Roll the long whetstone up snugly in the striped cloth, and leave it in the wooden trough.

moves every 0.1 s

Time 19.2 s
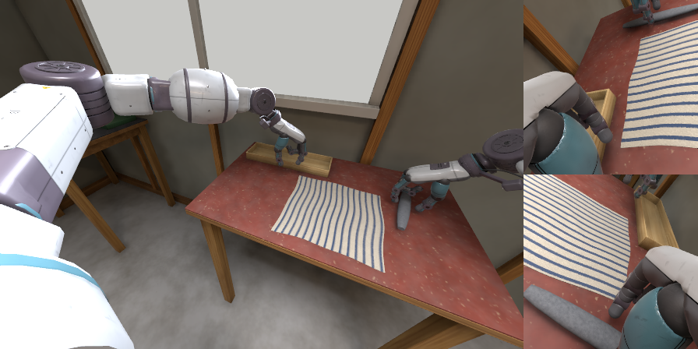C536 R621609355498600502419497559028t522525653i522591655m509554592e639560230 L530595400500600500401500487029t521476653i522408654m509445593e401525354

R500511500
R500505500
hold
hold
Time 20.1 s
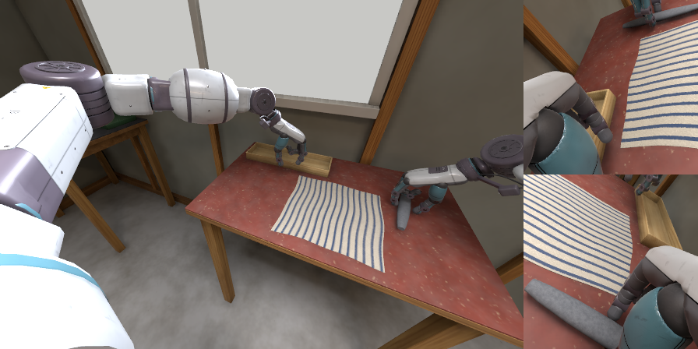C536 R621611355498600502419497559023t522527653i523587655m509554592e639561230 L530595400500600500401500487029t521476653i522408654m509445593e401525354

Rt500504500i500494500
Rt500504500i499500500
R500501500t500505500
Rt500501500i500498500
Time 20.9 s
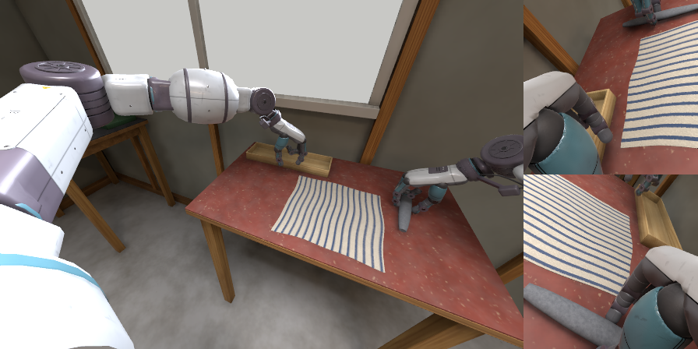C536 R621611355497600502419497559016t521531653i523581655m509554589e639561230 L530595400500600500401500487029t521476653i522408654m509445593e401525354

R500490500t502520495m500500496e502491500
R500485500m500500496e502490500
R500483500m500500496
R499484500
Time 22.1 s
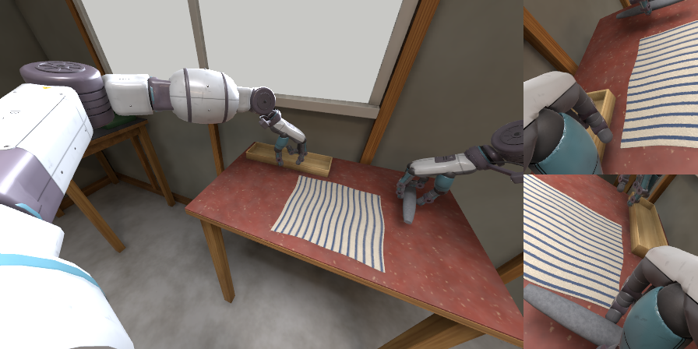C536 R620601355497600502420496560016t521532653i523581655m509555579e640556230 L530595399500600500401500488029t521476653i522408654m509445593e402525354

R482496500499512500500 L501500501500502500500
R477500500499516500500e507493486 L501501501500502500500
R474500501500519500500t503519495m500501499 L500501501500503500500
R471499501500520500500 L501501500500504500500
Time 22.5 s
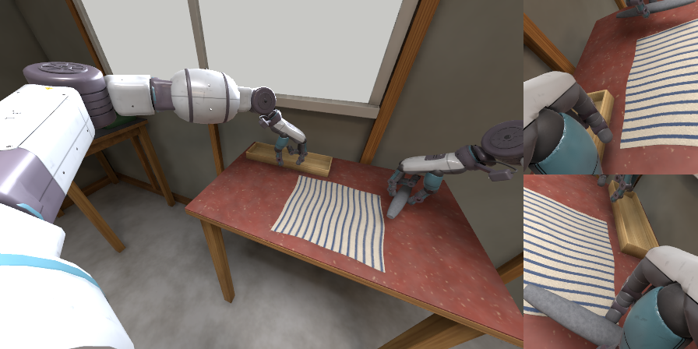C536 R612600355498600501435497576017t521532653i523581655m509555579e642554225 L531595400500600500400500492029t521476653i522408654m509445593e402526354

R471498500500519500500 L501500501500504500500
R471499500500519500500 L502501501500504500500
R472499500500520500500 L501501501500504500500
R472499501500520500500 L501502501500504500500
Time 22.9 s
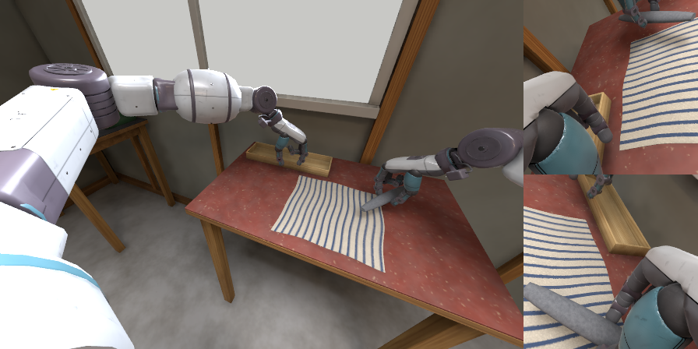C536 R600600355499600501458498591017t522532653i523581655m509556578e644550223 L531595400500600500400500498029t521476653i522408654m509445593e404526355

R471499501500519500500e499485505 L501502501500504500500
R471499501500519500500e497487509 L502502501500505500500
R471498501500520500500e496489511 L502501502500506500500
R471499500499520500500 L502501502500506500500
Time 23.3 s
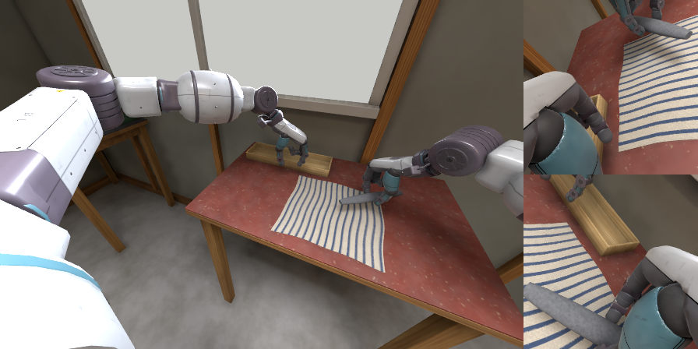C536 R588600356499600501485499599017t522532653i523581655m509556578e643545225 L532596401500600500400500505029t521476653i522408654m509445593e406527356

R471499501499519500500 L501502501500505500500
R472499501500519500500 L501502501500504500500
R471500501500520499500 L501502501500504500500
R471499501499520499500 L502501501500504500500
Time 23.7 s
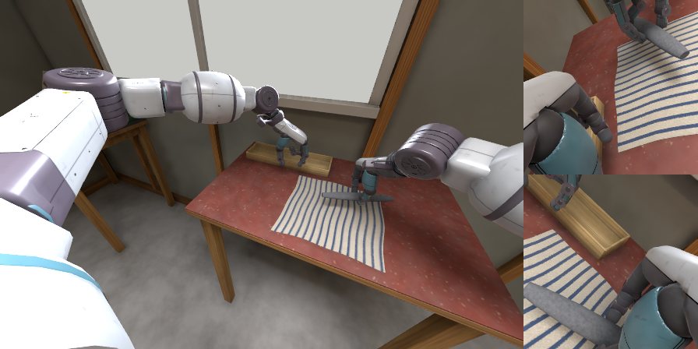C536 R578600356499600501508499600017t522532653i523581655m509556578e640544233 L532597401500600500401500510029t521476653i522408654m509445593e408528357

R471499501499519500500e484496529 L501501501500504500500
R472499501500519500500e483496529 L501501501500503500500
R474503501500518499500e482498529 L500501501500503500500
R481514500499513499500e487506520
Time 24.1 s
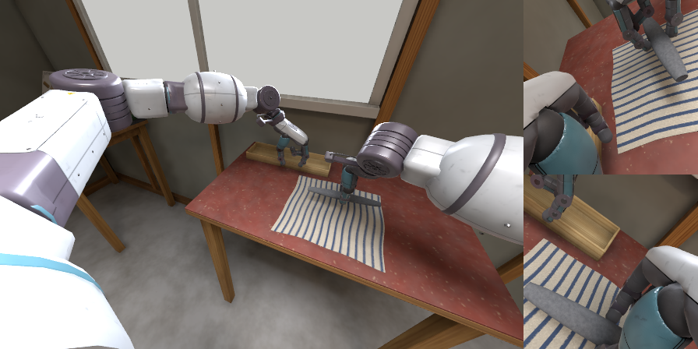C536 R567600357499600501535500594017t522532653i523581655m509556578e633543244 L533597401500600500401500515029t521476653i522408654m509445593e409529357

R490524500499507500500t503519496e491512512 L500501500500502500500
R497525500e496512505 L502501500500502500500
R500519500
R500509500 L501500500500501500500
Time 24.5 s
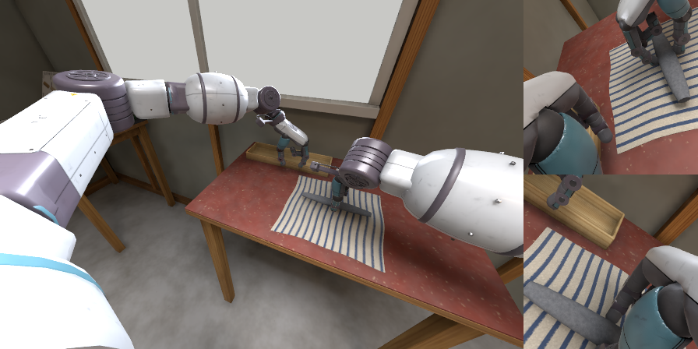C536 R563609357499600500544500590017t523532653i523581655m509556578e631548248 L533598402500600500402500519029t521476653i522408654m509445593e410529357

hold
hold
hold
R501502500t502514497i502486497 L501500500
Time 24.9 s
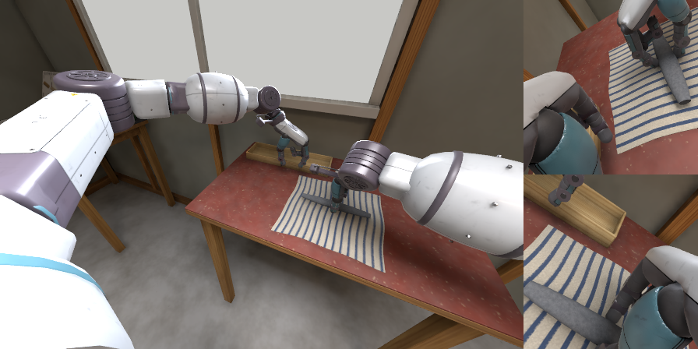C536 R563610357500600500544500590017t523532653i523581655m509556578e631549248 L533598402500600500402500519029t521476653i522408654m509445593e410529358

R501503500t501505499i501495499 L502500499500501500500
R500500500t500499500i500500499 L504500498500502500500
R500495500i500501500 L504501498500502500500
R500487500500498500500 L505501498500502500500
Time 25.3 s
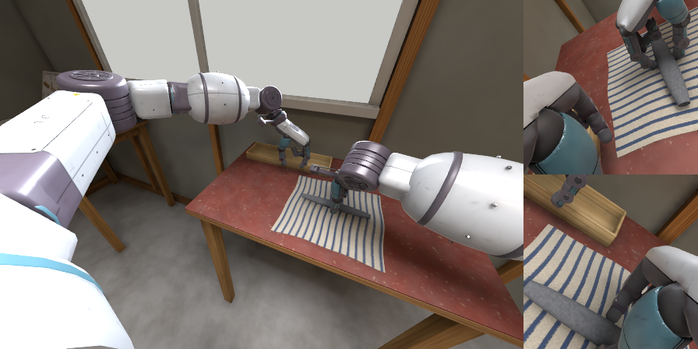C536 R563610357499600500544500590020t523530654i523583655m509556578e631549248 L535598401500600500402500521029t521476653i522408654m509445593e411529358

R500480500500496500500t500499500i500501500 L505501498500502500500
R502480500500489500500t500497500i500503500m500499502 L506501497500503500500
R505485502500483500500t499494500i499507500m500499507e509489487 L506502497500503500500
R510492504500480500500t499494500i498508500e510492485 L508503496500503500500
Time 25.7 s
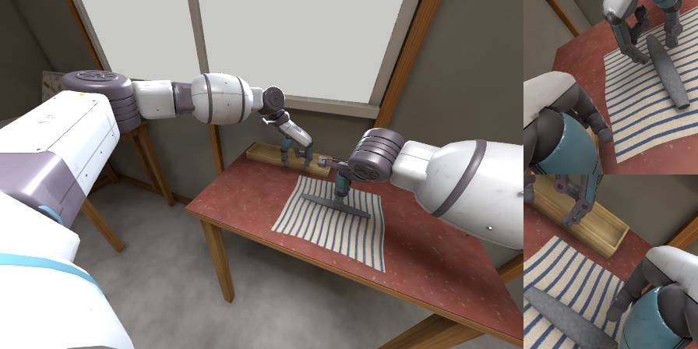C536 R563603357500600500534500594022t523529653i523585655m509555580e633545245 L537598400500600500403500524029t521476653i522408654m509445593e414530359

R513497506500479500500m500500507e510497484 L510504495
R519499508500479501500m500500507e509501485 L512505494500502500500
R523499510501479501500m500500506e508501486 L512504494500503500500
R527500511501479501500m500500503 L512505494
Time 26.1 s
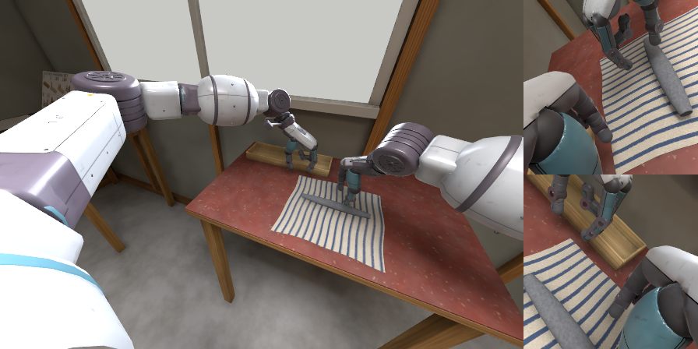C536 R570602360500600500502500600030t522524653i522592655m509555590e637544239 L541600398500600500404500528029t521476653i522408654m509445593e417530360

R529500512500479501500m500500502 L512505495500502500500
R528500512500479501500 L512506495500502500500
R527501512500480500500m500500502 L512506495500503500500
R526502511500480500500 L511506495
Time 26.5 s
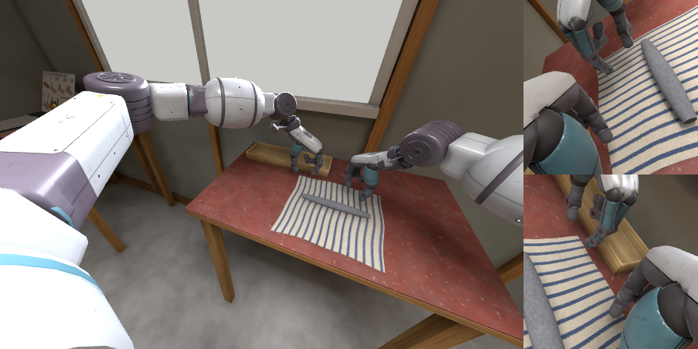C536 R582602365500600500473500596030t522523653i522592655m509555592e638546236 L546603396500600500405500531029t521476653i522408654m509445593e422531361

R525503511500479500500 L511507495500502500500
R524506510500479501500e495512507 L509507496500502500500
R522508510500479500500e492513512 L508507497500503500500
R519509509501479500500e491513513 L506507497500503500500
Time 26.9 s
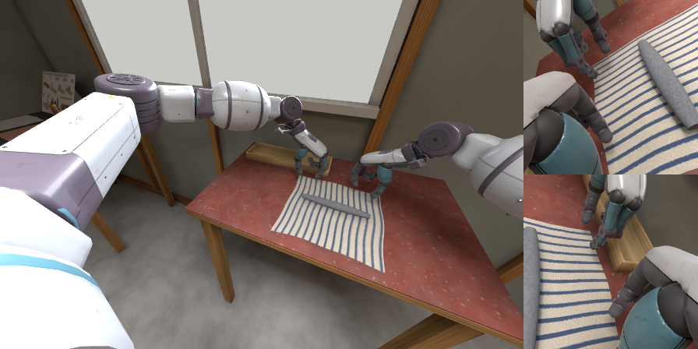C536 R592604369500600500446500584030t522523653i522592655m509555593e636551239 L550605394500600500406500534029t521476653i522408654m509445593e426532362

R514510507500479500500 L504508498500503500500
R510510504500479500500 L502508499
R505510503500479499500 L502509499500502499500
R503510501500479499500 L501510499500502500500
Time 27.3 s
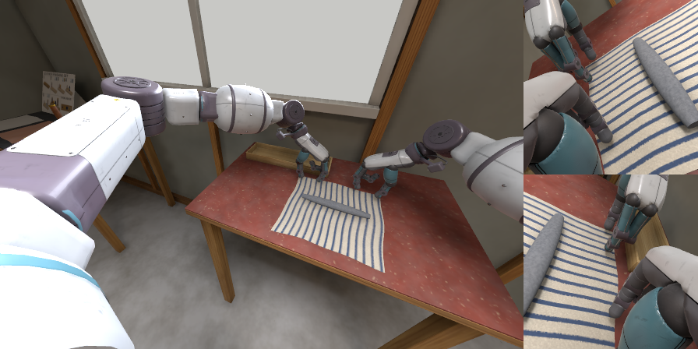C536 R596608371500600500423500564030t522523653i522592655m509555593e631557246 L551609393500600500407500537029t521476653i522408654m509445593e428534362

R502509501500480500500 L500509500500503500500
R501509501500485500500 L500508500
R500508501500490500500 L500509500
R500504501
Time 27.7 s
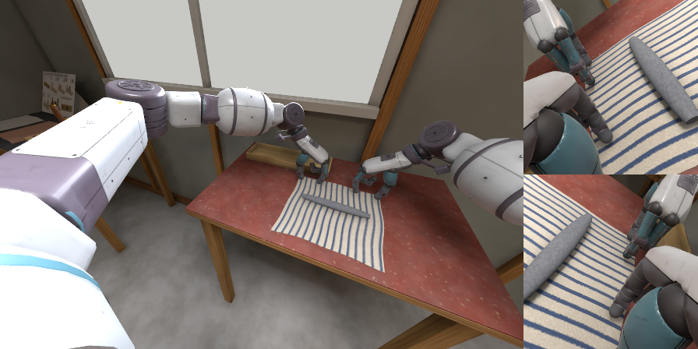C536 R596611372499600501411499546030t522523653i522592655m509555593e627560252 L552610393501600501408500540029t521477653i522408654m509445593e429535363

R501504501499498500500 L499509500i499499501
R501504501t499501500 L499509500499501501500
hold
hold
